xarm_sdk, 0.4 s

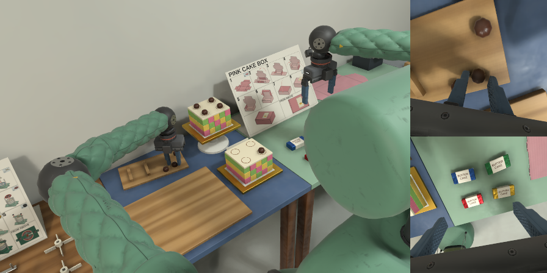R 794 -425 1023, 0 0 -100, 11 -99 0, 110. L 955 122 812, 0 0 -100, -49 -87 0, 32. Camera -81 269 1642, 79 -22 -58, -35 -93 -12
right.set_servo_cartesian([794.1, -424.7, 1022.7, -180.0, 0.0, 6.5])
right.set_gripper_position(848)
left.set_servo_cartesian([955.0, 122.1, 811.7, -179.9, 0.1, -29.3])
left.set_gripper_position(245)

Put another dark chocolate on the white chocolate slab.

right.set_servo_cartesian([794.3, -424.8, 1022.6, -180.0, 0.0, 6.5])
left.set_servo_cartesian([955.0, 121.6, 802.3, -179.9, 0.1, -29.3])
